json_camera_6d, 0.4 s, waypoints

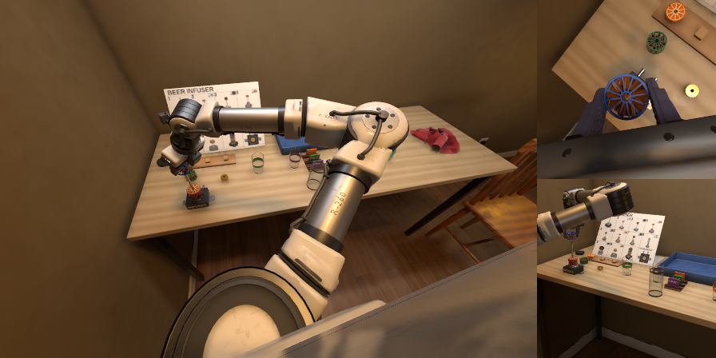R -275 -42 566, -46 39 80, 46 -67 59, 49. Camera 598, 0 -66 -75
{"arm": {"position": [-0.275, -0.042, 0.566], "rotation": [-0.760, -0.638, -0.128, 0.460, -0.665, 0.588], "gripper": 0.049}}

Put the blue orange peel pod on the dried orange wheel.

{"arm": {"position": [-0.280, -0.016, 0.601], "rotation": [-0.759, -0.638, -0.129, 0.460, -0.666, 0.587], "gripper": 0.046}}
